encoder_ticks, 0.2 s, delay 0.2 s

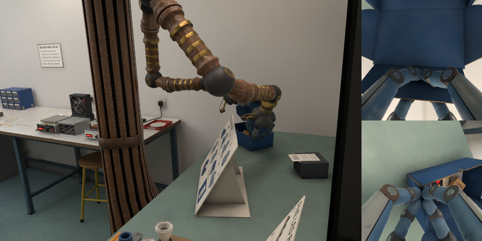R joints 53 42 -103 86 70 -63 -21, 567 -46 96, -9 51 -86, 59 72 37, 12, tips 0 -16 179, 14 -1 178, 0 16 179, -16 0 179. L joints -77 -21 29 115 -50 -66 26, 593 100 249, 90 16 -41, -41 65 -64, 5, tips 0 9 178, 10 -1 179, -2 -15 177, -15 -2 177. Torso joints 615. Base. Camera 36 -1544 629, 9 96 -27, 99 -11 -5
2649,2523,874,3026,2846,1336,1812,12,0,-16,179,14,-1,178,0,16,179,-16,0,179,1177,1804,2375,3356,1476,1297,2346,5,0,9,178,10,-1,179,-2,-15,177,-15,-2,177,615,0,0,2048

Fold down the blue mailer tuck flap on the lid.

2652,2521,873,3030,2844,1334,1813,13,0,-16,179,13,-3,178,-7,16,180,-16,0,179,1177,1802,2373,3358,1475,1295,2346,0,0,-1,171,-8,0,168,0,-2,169,-2,0,169,615,0,0,2048
